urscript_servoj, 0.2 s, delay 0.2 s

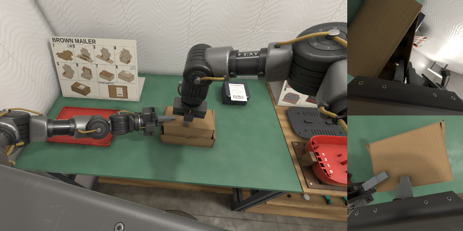R joints 93 -7 -110 84 -66 0 -5, 494 59 142, 8 8 -99, 12 -99 -7, 0. L joints 40 49 -85 101 8 12 -22, 503 120 115, 43 -89 -18, 36 -1 93, 8. Torso joints 858. Base. Head 14 54. Camera 120 18 694, 57 14 -81, 24 -97 0
servoj([1.6240, -0.1309, -1.9175, 1.4683, -1.1501, 0.0076, -0.0829]) # right
rq_move(255) # right
servoj([0.7055, 0.8612, -1.4810, 1.7696, 0.1361, 0.2173, -0.3853]) # left
rq_move(237) # left
set_torso([0.858])
set_base([0.000, 0.000, 0.0000])
set_head([0.2442, 0.9435])

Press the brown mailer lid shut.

servoj([1.6216, -0.1244, -1.9179, 1.4662, -1.1409, 0.0085, -0.0994]) # right
rq_move(254) # right
servoj([0.6978, 0.8967, -1.4814, 1.7894, 0.1358, 0.2280, -0.3895]) # left
rq_move(202) # left
set_head([0.2439, 0.9424])
